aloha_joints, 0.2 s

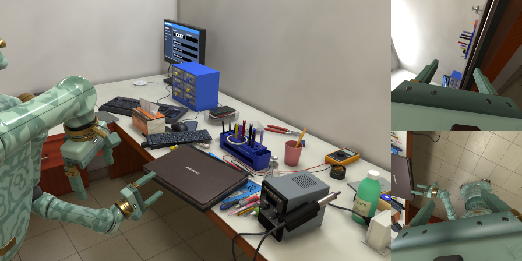R joints 134 15 -92 98 -90 97 -124, 439 29 315, 2 19 -98, -4 -98 -19, 110. L joints -4 -3 1 105 47 68 -3, 431 403 48, 52 80 29, 16 24 -96, 85. Torso joints 214. Camera 838 -582 766, -24 87 -43, 96 27 2
[-0.078, -0.046, 0.024, 1.829, 0.817, 1.185, -0.045, 0.77, 2.336, 0.257, -1.598, 1.704, -1.568, 1.701, -2.168, 1.00, 0.214]

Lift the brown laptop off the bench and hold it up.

[-0.075, -0.049, 0.058, 1.825, 0.996, 1.093, -0.076, 0.77, 2.336, 0.256, -1.599, 1.703, -1.568, 1.701, -2.169, 1.00, 0.214]
